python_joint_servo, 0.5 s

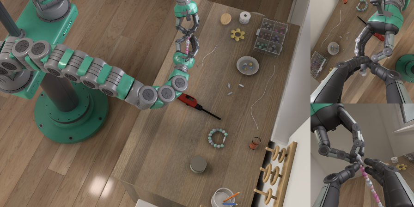R joints -8 27 6 8 88 32 0, 806 125 256, -5 100 5, 93 6 -37, 10, tips 0 -14 145, 12 12 147, -12 12 147. L joints -39 16 23 5 163 -29 -159, 806 135 292, 29 -20 -94, -88 -43 -18, 1, tips 0 17 145, 12 8 141, -12 -10 148. Camera 982 -731 1420, -17 40 -90, 95 31 -4
right.servo_j([-0.138, 0.465, 0.107, 0.138, 1.534, 0.563, 0.006])
right.gripper.move(0.010)
right.move_thumb(0.000, -0.014, 0.145)
right.move_index(0.012, 0.012, 0.147)
right.move_middle(-0.012, 0.012, 0.147)
left.servo_j([-0.681, 0.276, 0.394, 0.079, 2.849, -0.505, -2.781])
left.gripper.move(0.001)
left.move_thumb(0.000, 0.017, 0.145)
left.move_index(0.012, 0.008, 0.141)
left.move_middle(-0.012, -0.010, 0.148)

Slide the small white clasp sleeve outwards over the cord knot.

right.servo_j([-0.139, 0.468, 0.105, 0.133, 1.542, 0.564, 0.031])
right.move_thumb(0.000, -0.015, 0.146)
right.move_index(0.012, 0.013, 0.147)
right.move_middle(-0.012, 0.013, 0.147)
left.gripper.move(0.000)
left.move_thumb(0.000, 0.000, 0.139)
left.move_index(0.012, 0.010, 0.140)
left.move_middle(-0.012, 0.018, 0.133)
